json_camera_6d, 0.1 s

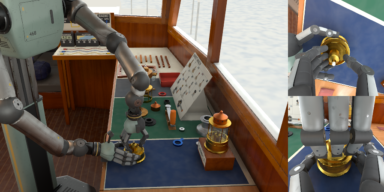R -54 252 1232, 94 14 31, 24 34 -91, 88, tips 0 -57 145, 23 74 147, 0 48 147, -23 46 147. L -41 221 1225, -1 89 45, 95 -14 29, 38, tips 0 28 144, 23 -29 145, 0 -28 146, -23 -27 147. Base. Camera 810, 0 -89 -45
{"right": {"position": [-0.054, 0.252, 1.232], "rotation": [0.233, -0.929, -0.288, 0.243, 0.343, -0.908], "gripper": 0.088, "thumb": [0.000, -0.057, 0.145], "index": [0.023, 0.074, 0.147], "middle": [0.000, 0.048, 0.147], "ring": [-0.023, 0.046, 0.147]}, "left": {"position": [-0.041, 0.221, 1.225], "rotation": [-0.322, -0.430, 0.843, 0.947, -0.141, 0.289], "gripper": 0.038, "thumb": [0.000, 0.028, 0.144], "index": [0.023, -0.029, 0.145], "middle": [0.000, -0.028, 0.146], "ring": [-0.023, -0.027, 0.147]}, "base": [0.000, 0.000, 0.000]}

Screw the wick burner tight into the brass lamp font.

{"right": {"position": [-0.053, 0.255, 1.229], "rotation": [0.237, -0.926, -0.295, 0.236, 0.349, -0.907], "gripper": 0.073, "thumb": [0.000, -0.035, 0.145], "index": [0.023, 0.073, 0.147], "middle": [0.000, 0.034, 0.146], "ring": [-0.023, 0.032, 0.146]}, "left": {"position": [-0.042, 0.224, 1.226], "rotation": [-0.735, -0.313, 0.602, 0.679, -0.327, 0.658], "gripper": 0.041, "thumb": [0.000, 0.032, 0.145], "index": [0.023, -0.039, 0.148], "middle": [0.000, -0.028, 0.146], "ring": [-0.023, -0.028, 0.147]}, "base": [0.000, 0.000, 0.000]}
